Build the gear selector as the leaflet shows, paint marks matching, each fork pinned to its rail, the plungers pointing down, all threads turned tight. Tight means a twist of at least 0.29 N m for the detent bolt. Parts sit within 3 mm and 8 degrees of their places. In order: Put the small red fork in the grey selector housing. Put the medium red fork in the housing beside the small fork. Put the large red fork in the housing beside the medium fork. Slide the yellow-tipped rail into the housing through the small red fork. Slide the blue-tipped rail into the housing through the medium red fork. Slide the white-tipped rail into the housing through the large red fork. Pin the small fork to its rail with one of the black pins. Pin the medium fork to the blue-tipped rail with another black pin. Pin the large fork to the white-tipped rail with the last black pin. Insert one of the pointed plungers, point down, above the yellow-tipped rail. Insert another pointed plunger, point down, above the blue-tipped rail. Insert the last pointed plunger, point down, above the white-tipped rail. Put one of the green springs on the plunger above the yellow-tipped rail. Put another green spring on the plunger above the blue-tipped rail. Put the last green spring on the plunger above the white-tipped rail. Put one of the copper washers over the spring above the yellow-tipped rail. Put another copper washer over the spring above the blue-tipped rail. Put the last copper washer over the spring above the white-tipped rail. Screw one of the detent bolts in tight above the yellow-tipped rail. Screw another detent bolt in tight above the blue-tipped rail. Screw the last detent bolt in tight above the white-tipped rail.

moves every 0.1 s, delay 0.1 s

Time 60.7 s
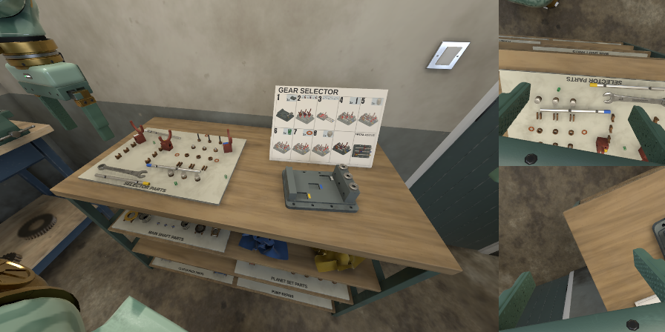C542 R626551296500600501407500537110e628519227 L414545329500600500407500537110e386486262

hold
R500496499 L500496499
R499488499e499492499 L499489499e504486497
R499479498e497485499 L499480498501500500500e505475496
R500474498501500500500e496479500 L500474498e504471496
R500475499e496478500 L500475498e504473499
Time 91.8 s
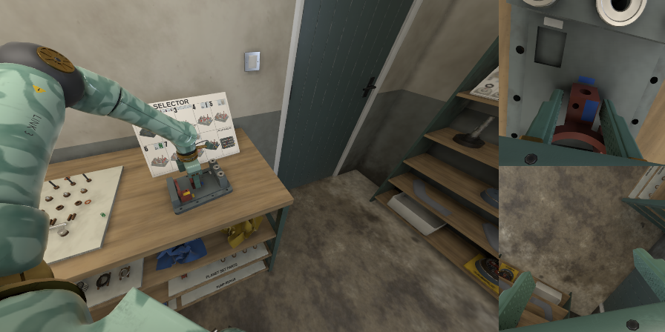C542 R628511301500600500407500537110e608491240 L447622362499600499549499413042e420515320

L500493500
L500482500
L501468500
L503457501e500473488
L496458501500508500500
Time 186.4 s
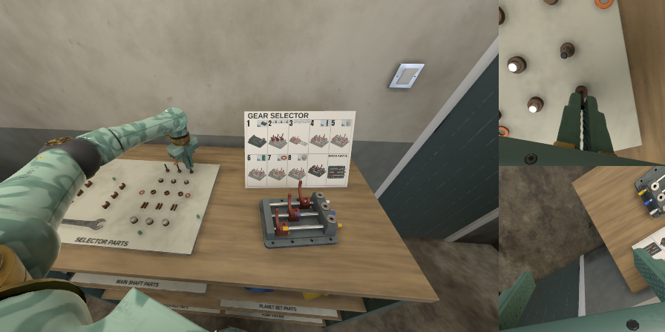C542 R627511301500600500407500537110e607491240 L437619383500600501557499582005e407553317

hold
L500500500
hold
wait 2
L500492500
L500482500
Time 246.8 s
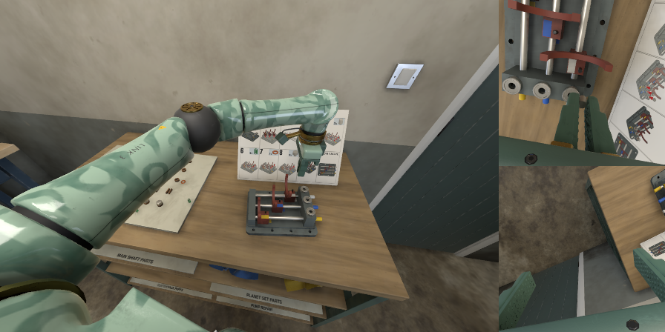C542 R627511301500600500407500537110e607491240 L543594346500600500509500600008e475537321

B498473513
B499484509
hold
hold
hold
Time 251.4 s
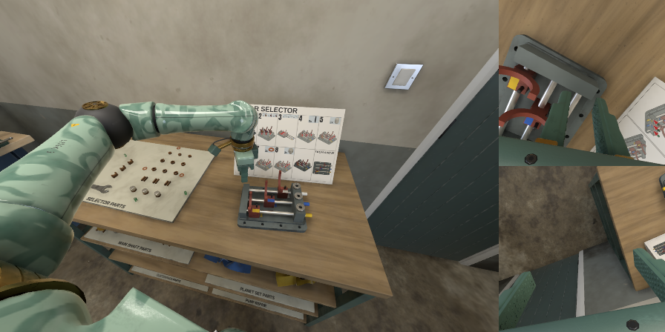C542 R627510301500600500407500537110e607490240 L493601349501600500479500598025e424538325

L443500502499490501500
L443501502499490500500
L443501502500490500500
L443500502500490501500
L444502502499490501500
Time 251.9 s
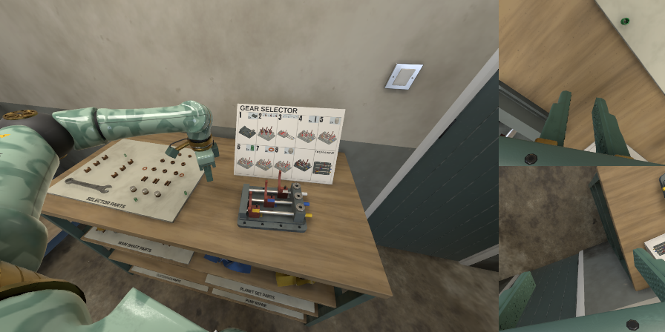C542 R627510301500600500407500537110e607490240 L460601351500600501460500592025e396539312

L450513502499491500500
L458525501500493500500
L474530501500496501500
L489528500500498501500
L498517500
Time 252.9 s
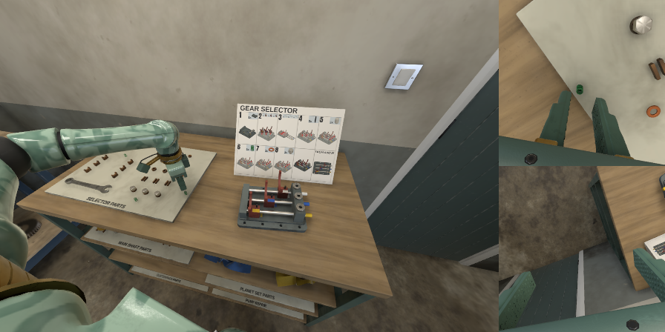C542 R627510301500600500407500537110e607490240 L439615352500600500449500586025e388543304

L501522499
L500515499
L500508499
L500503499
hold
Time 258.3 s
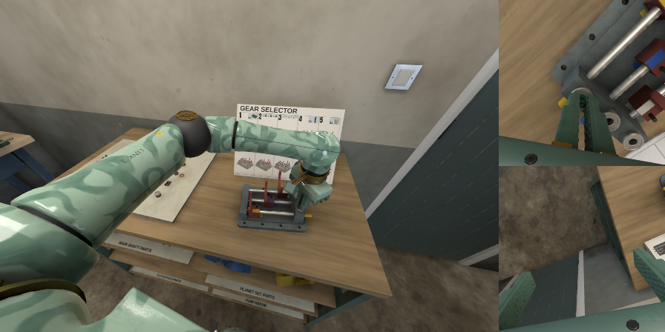C542 R628511301500600500407500537110e607491240 L542608324501600500458501591008e469542324

L499501499501500500512
L499501499
hold
hold
L500497500
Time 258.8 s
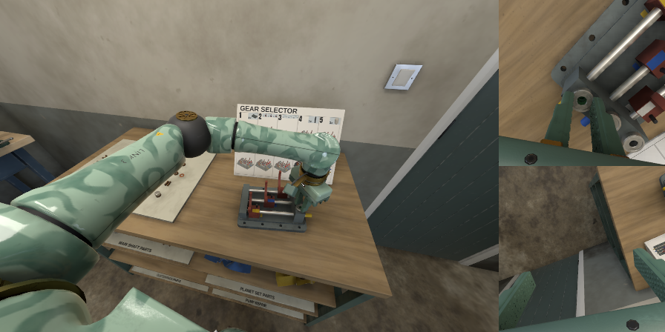C542 R628511301500600500407500537110e607491240 L541609324501600500458500591020e469542324

L500487500
L497477500500500500505
L479479501500502500500
L459488504500503500500
L448496507500504500500
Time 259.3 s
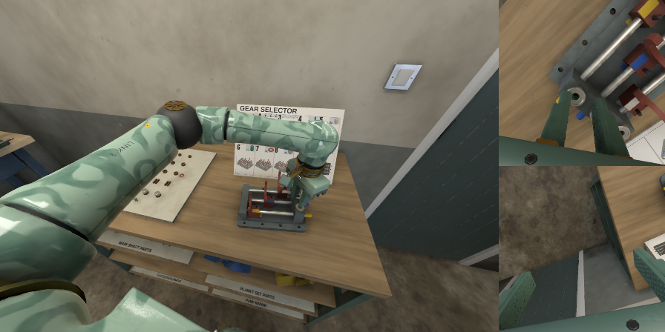C542 R628511301500600500407500537110e607491241 L533601325501600501460500592025e460537326

L444500507499504500500
L444501506499505501500
L444501506499505501500
L444501506500504501500
L444501506500504501500
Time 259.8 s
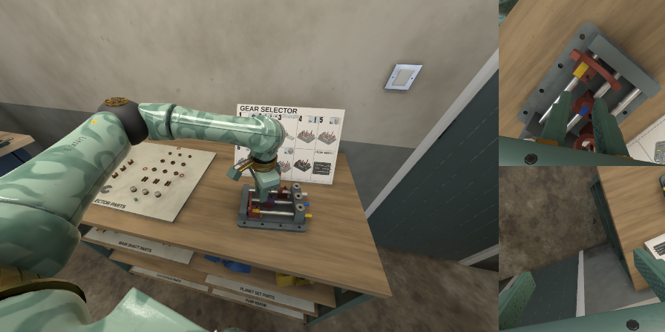C542 R628511301500600500407500537110e607491240 L504601329502600501468500595025e431537327

L444501506499505501500
L444501506499505501500
L444501506499504501500
L445501506499504501500
L445501506500504501500
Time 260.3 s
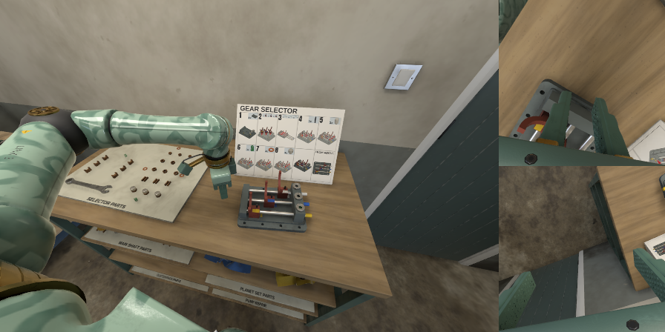C542 R628511301500600500407500537110e607491240 L475601333501600500476500597025e404539317

L444501506500504501500
L444501506500505501500
L444500506500505501500
L445500506500504501500
L446500506499504500500
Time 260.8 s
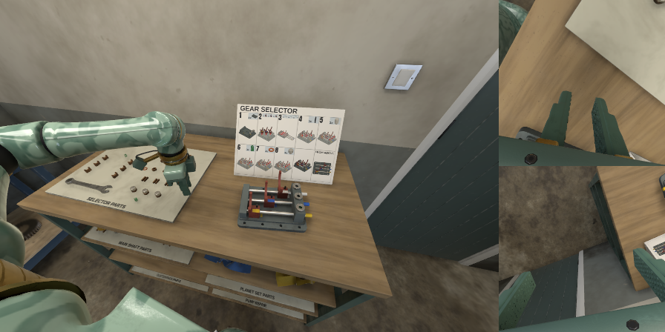C542 R628511301500600500407500537110e608491240 L449602337501600501483500599025e386540303

L446501506499504500500
L446500506500504500500
L445500506501504501500
L445500507500504501500
L446501507500504501500
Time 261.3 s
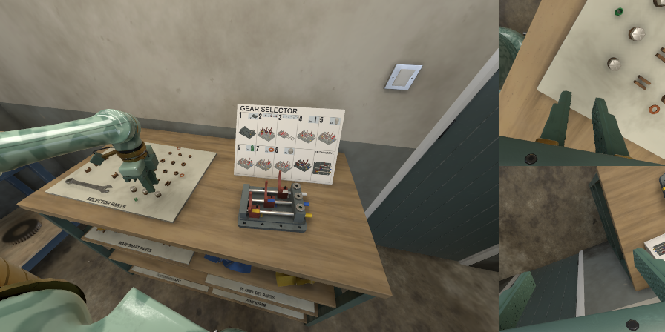C542 R628511301500600500407500537110e608491240 L417602341501600500492500600025e373539283

L447503506500504500500
L452514505501504500500
L461525505501503501500
L477530503500502501500
L491528502
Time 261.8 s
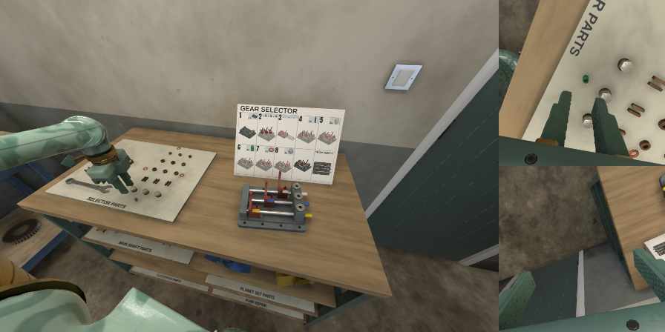C542 R628511301500600500407500537110e608491241 L395609344500600500498500600025e370538277

L499518500
hold
hold
hold
L503510501501500501500
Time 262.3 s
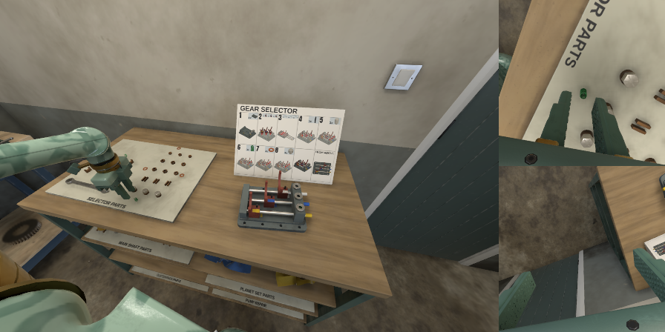C542 R628511301500600500407500537110e608491240 L394616344500600500498500600025e371539278

L505520503
L504520502
L501513500
L499507499
hold
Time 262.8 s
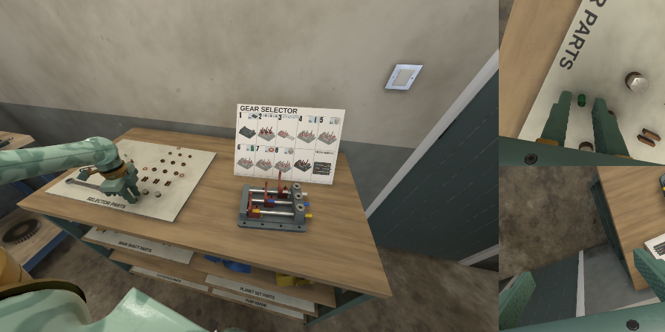C542 R628511301500600500407500537110e608491240 L395624345500600501498499600025e372540281

L500501500
L501500500500500500475
hold
L500499500
hold
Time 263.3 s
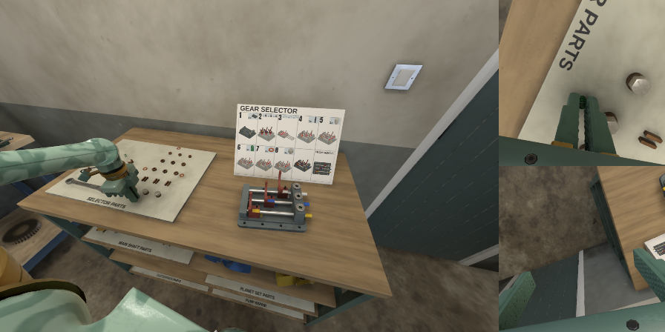C542 R628511301500600500407500537110e608491240 L395624345499600501498499600008e372540282

hold
hold
L500492499
L500483499
L500470499
L502459499
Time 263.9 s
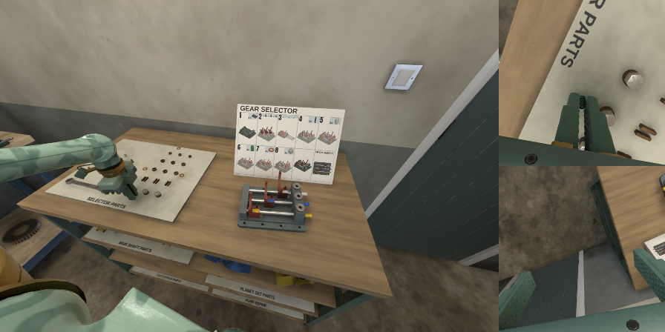C542 R628511301500600500407500537110e608491240 L395617345499600501498499600008e371539279

L509454499
L519457498
L535472498500501500500
L548488497499502500500
L555497497
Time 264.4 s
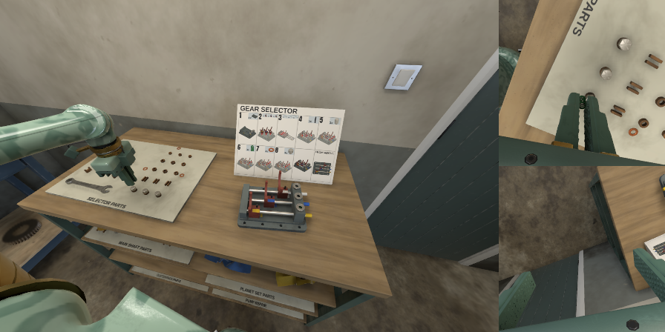C542 R628511301500600500407500537110e608491241 L409600344499600501499499600008e372538281

L556500497500501500500
L555500497500501500500
L554499497500502499500
L554499497e522502532
L555500497
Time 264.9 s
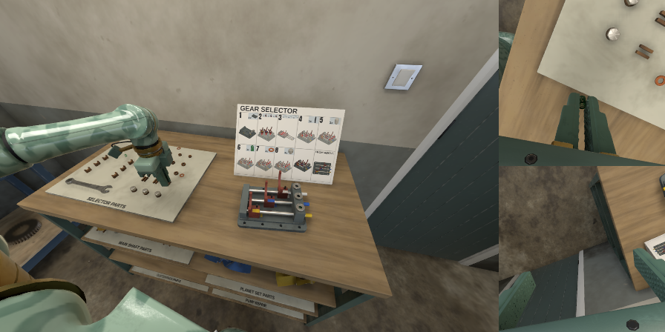C542 R628511301500600500407500537110e607491240 L438600342500600501501499600008e381541297

L555499497500501500500
L555499496500502500500
L554499497
L554500497500501499500
L554500497500501499500
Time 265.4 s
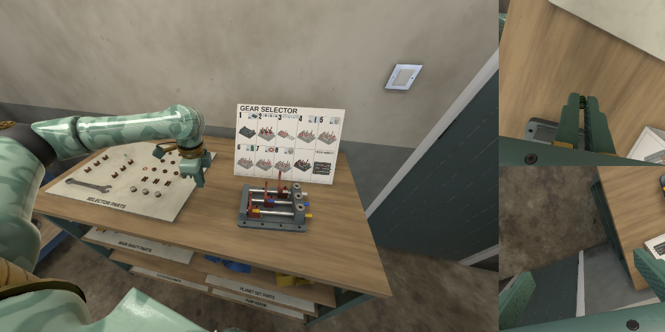C542 R627511301500600500407500537110e607491240 L468600340499600500503500600008e400542315

L554499497500502499500
L555499497
L555499497
L554499497501501500500
L554499497501502500500
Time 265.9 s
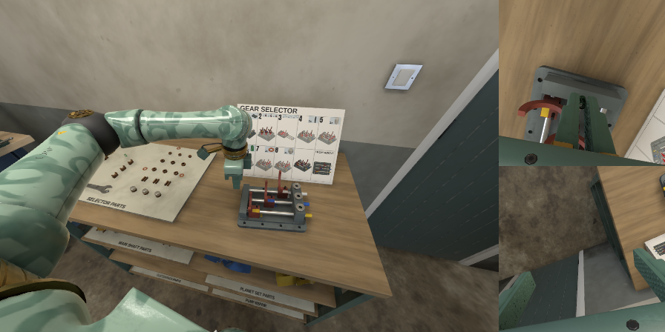C542 R627511301500600500407500537110e607491240 L497600338499600500506500600008e425542326

L554499497
L555499497501501499500
L555499497
L554500497500502499500
L554500497
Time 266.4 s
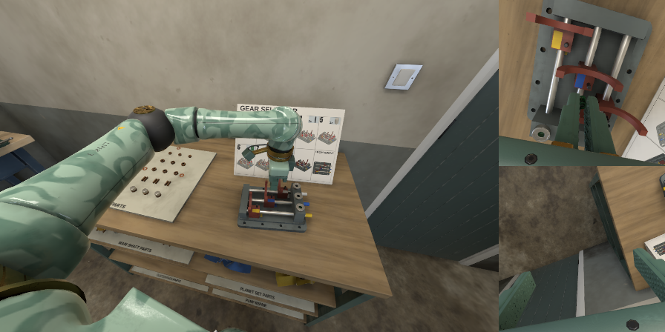C542 R627511301500600500407500537110e607491240 L526600336499600500508500600008e454541327

L551502498
L536510499501501498500
L519518500
L506514501
hold
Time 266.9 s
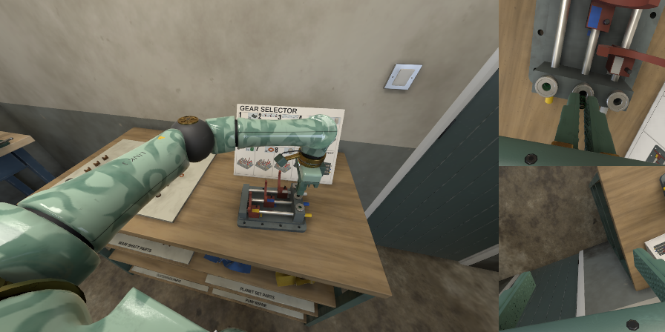C542 R627511301500600500407500537110e607491240 L543605335500600500509500600008e471545323

L499500500
hold
hold
L499502500
L499505500500500501500
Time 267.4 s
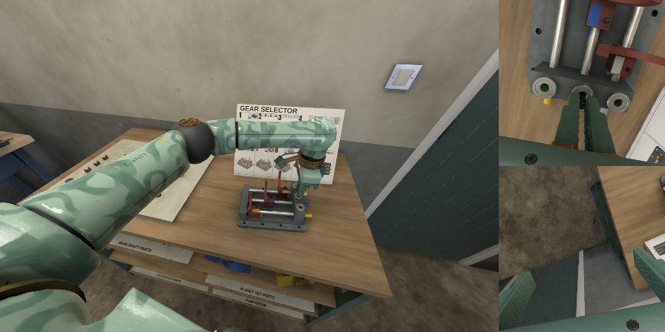C542 R627511301500600500407500537110e607491240 L542606335501600500509500600008e470546323

L500506500
L500504500
L500503500
L499502500
hold
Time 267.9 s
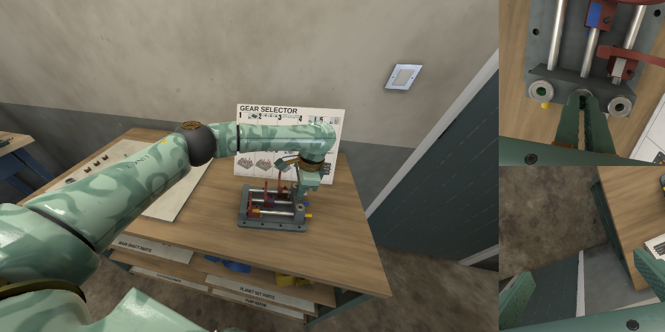C542 R627511301500600500407500537110e607491240 L542608335500600500509500600008e471547322

hold
L500500499
L500501499500500499512
hold
hold
hold
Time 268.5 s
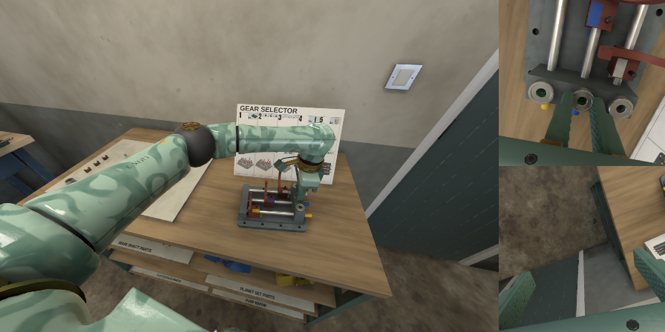C542 R627511301500600500407500537110e607491240 L542609335501600500510500600020e471548323

L500497500
L500487500
L497477502500500500505
L484478512
L471484523500501500500
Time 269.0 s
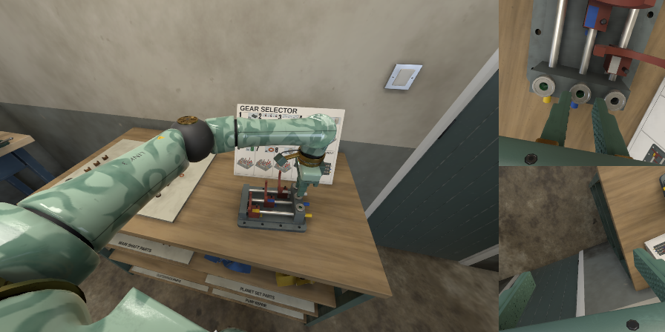C542 R627511301500600500407500537110e607491241 L540602338501600500509500600025e468543324

L462490531
L460493533499502500500
L460494533
L461495531500501501500
L467496526
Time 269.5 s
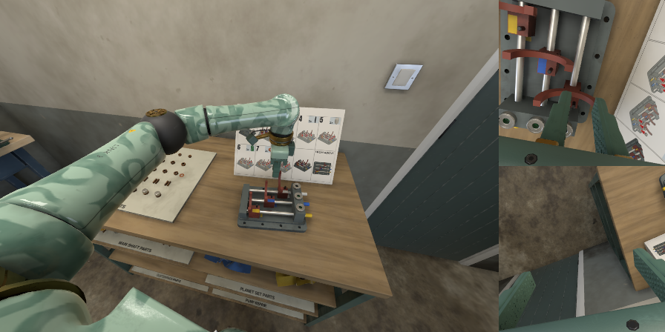C542 R627511301500600500407500537110e607491240 L520598355501600500512500599025e452542327

L476497519500501500500
L487498510
hold
hold
hold
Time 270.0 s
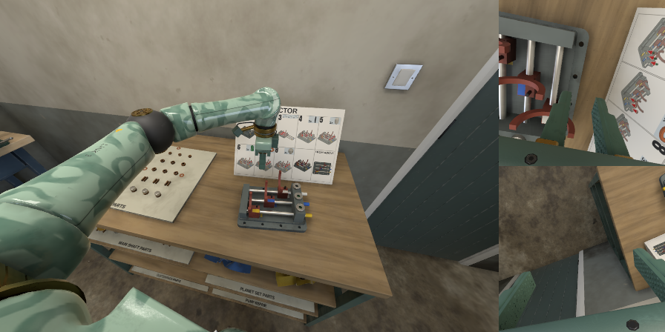C542 R627511301500600500407500537110e607491240 L513597360501600500513500599025e448543328

hold
hold
B500501500
B500505501
B500512502
B501518503
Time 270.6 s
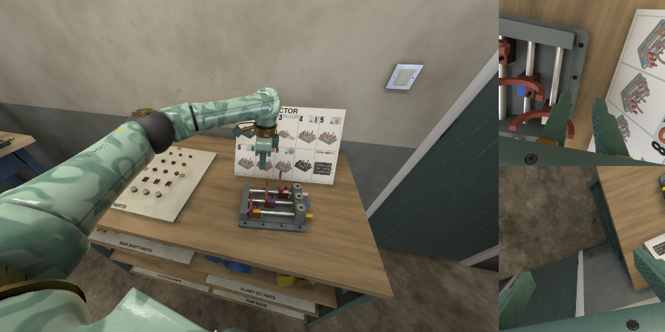C542 R627511301500600501407500537110e607491241 L513597360500600500513500599025e447542328

B501524503
B501530504
B501536505
B502542506
B502547507
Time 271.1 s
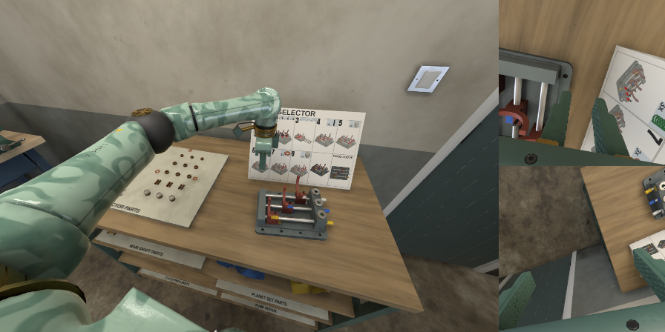C542 R627511301500600501407500537110e607491241 L513597360500600500513500599025e447543328

B502551508
B502555508
B502559508
B502561509
B502564509
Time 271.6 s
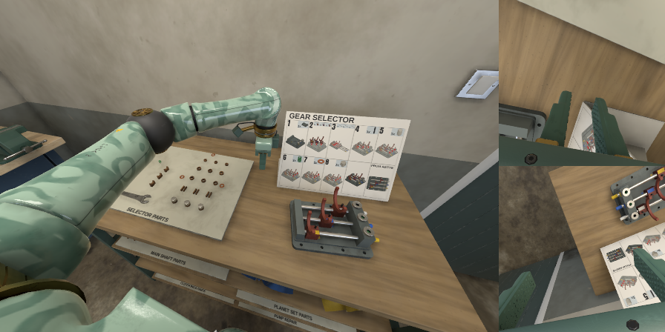C542 R627511301500600500407500537110e607491241 L513597360500600500513500599025e448542328

B502566510
B502568510
B502568510
B502568510
B502567510
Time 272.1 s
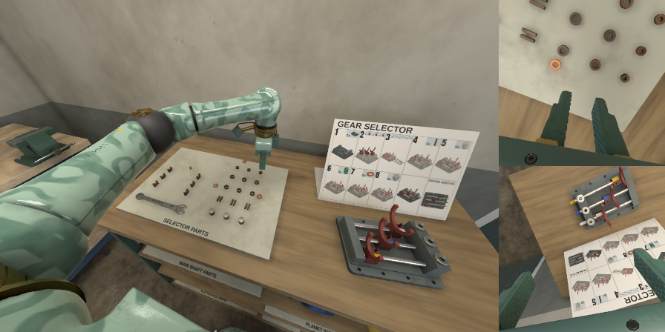C542 R627511301500600500407500537110e607491240 L513597360501600500513500599025e448542328

B502567509
B502565509
B502562509
B502559509
B502557508
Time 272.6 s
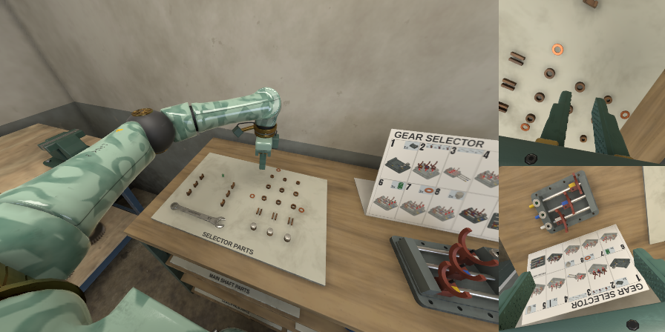C542 R627511301500600500407500537110e607491240 L513597360501600500513500599025e448542328

B502552508
B502548507
B502543506
B501538505
B501532505
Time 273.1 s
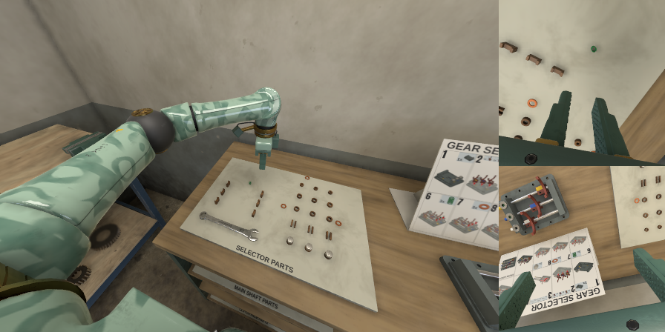C542 R627511301500600500407500537110e608491240 L513597360501600500513500599025e448542327

B501526504
B501520503
B500514502
B500508501
hold
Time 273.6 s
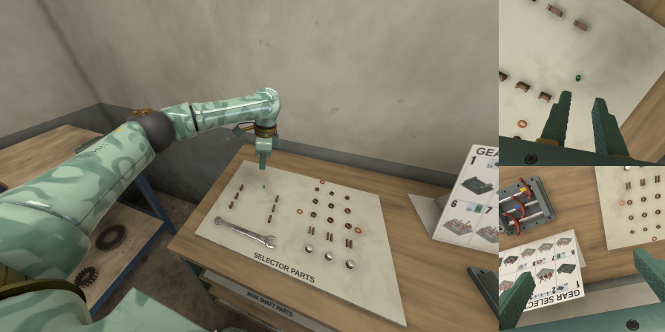C542 R628510301500600500407500537110e608491240 L513597360501600500513500599025e448542328

hold
hold
hold
hold
hold
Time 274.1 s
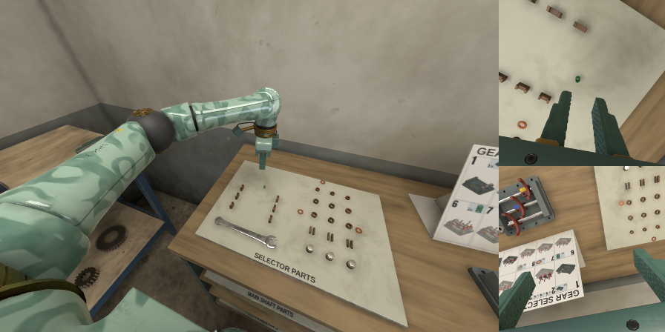C542 R628511301500600500407500537110e607491240 L513597360501600500513500599025e448542328

hold
L501504499500493500500
L501509499500485500500
L502512499500482500500
L502512499500482500500
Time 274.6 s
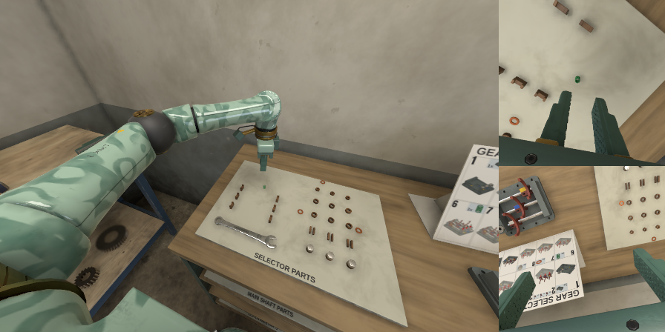C542 R627511301500600500407500537110e607491240 L514601360500600500496500600025e449543328

L502512498500481500500
L502512498500481500500
L502512499500481500500
L502512499500482500500
L502512498500482500500
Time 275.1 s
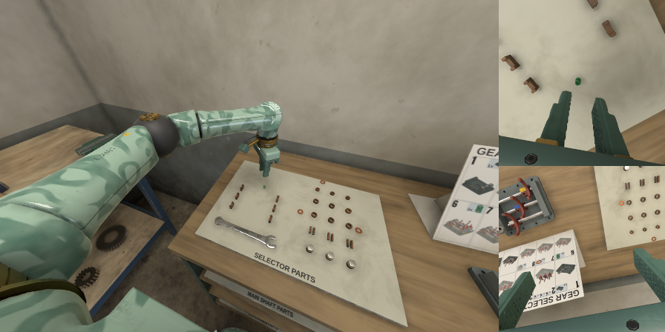C542 R627511301500600500407500537110e607491240 L515607359500600499462501592025e450545327

L502512498501482500500
L502512499501481500500
L502512499500482500500
L502511499500483500500
L502509499500485499500
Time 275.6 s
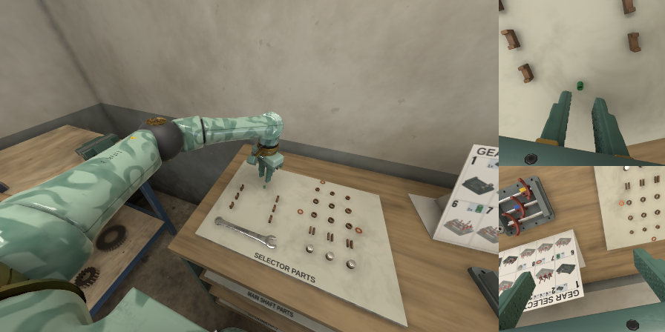C542 R627511301500600500407500537110e607491240 L516614359500600500434500575025e452548327

L501505499500491499500
hold
hold
L499511499
L499522498500500501500
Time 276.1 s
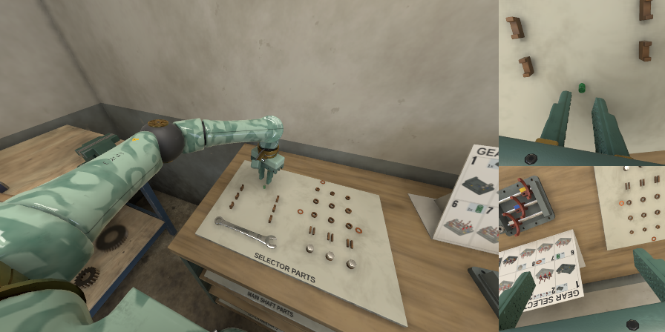C542 R627511301500600500407500537110e607491240 L517617359501600500428501569025e452549327

L499522498
L499515500
L500508500
L500503500
L500501499
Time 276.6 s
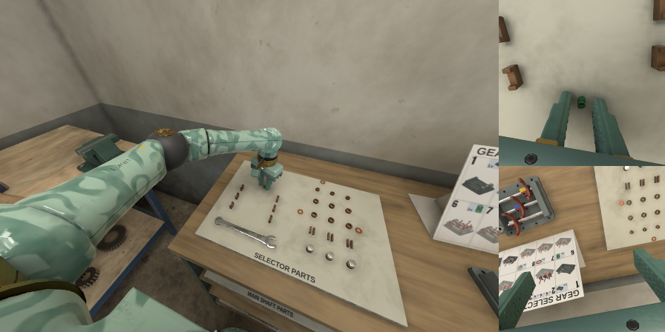C542 R627511301500600500407500537110e607491240 L517625358500600499428500569025e454553326

hold
hold
L499499500500500500475
hold
hold
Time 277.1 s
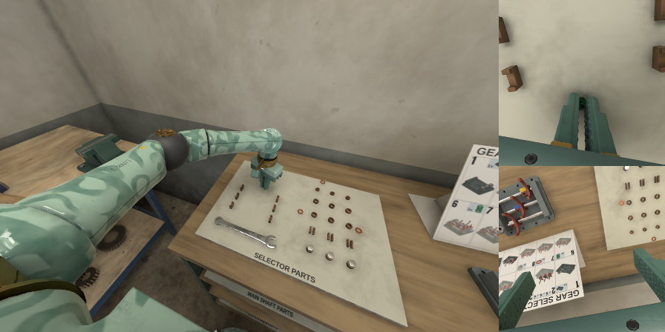C542 R627511301500600500407500537110e607491240 L516625358500600499428500569008e453553326

hold
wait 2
L500493500
L500484499
L500472499
L500462499
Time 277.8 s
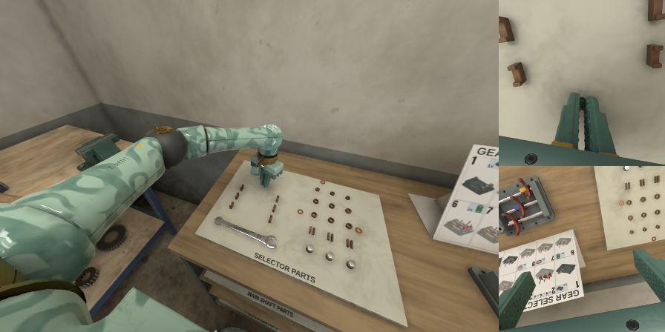C542 R627511301500600500407500537110e607491240 L516618358500600500428500569008e452550327

L504455497
L510454494500500500500
L523464487
L536475481500499500500
L543485478500498500500
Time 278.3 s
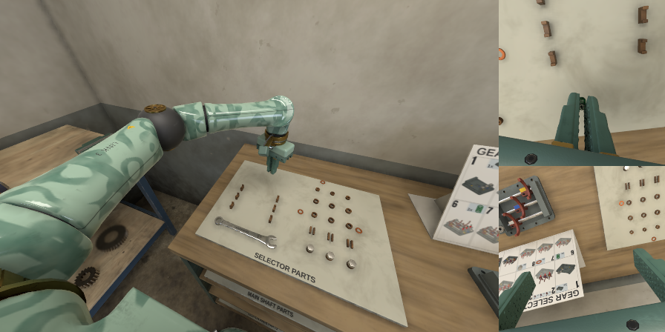C542 R627511301500600500407500537110e607491240 L526599353500600500427500569008e458539327

L543489478500498499500
L536493481
L526494486500499499500
L513497492
L504499497
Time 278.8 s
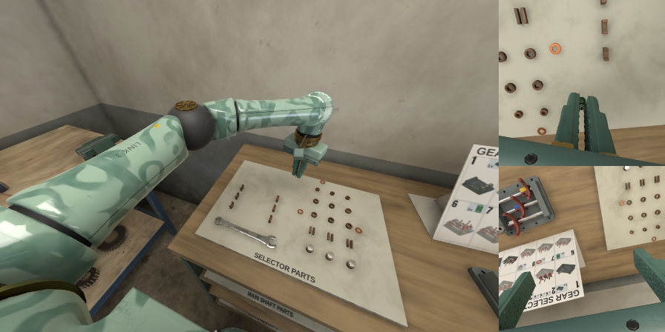C542 R627511301500600500407500537110e607491240 L542595345501600500425501567008e472537323

hold
hold
hold
B500497499
L499499500 B500492497
B501486496
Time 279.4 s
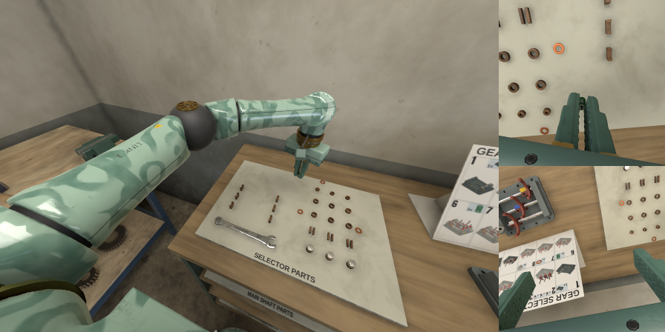C542 R628510301500600500407500537110e608491240 L542595345501600499426501567008e473537322

B501481494
B501475492
B502469490
B502464488
B502460486
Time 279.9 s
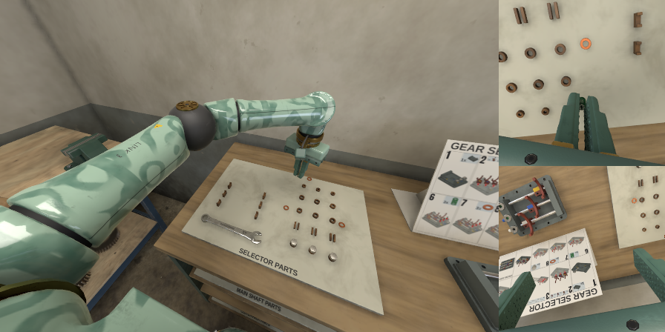C542 R628510301500600500407500537110e610491239 L542595345501600499426501567008e475537322

B502455485
B502451484
B502448483
B503445482
B503443481
